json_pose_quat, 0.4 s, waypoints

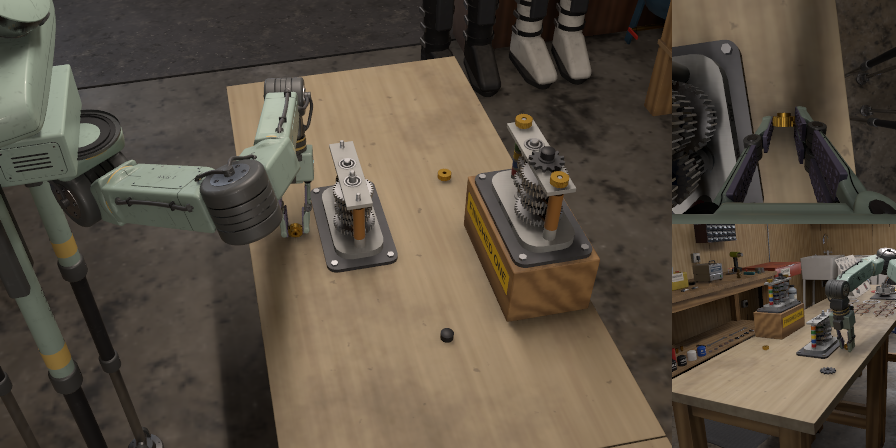R 556 21 26, -5 -30 -95, -99 16 0, 27. Base. Camera 459 -1108 1054, 11 73 -68, 98 -19 -4
{"arm": {"position": [0.556, 0.021, 0.026], "rotation": [0.116, 0.640, -0.753, 0.099], "gripper": 0.027}, "base": [0.000, 0.000, 0.000]}

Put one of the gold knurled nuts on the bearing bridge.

{"arm": {"position": [0.555, 0.017, 0.037], "rotation": [0.041, 0.647, -0.761, 0.034], "gripper": 0.016}}
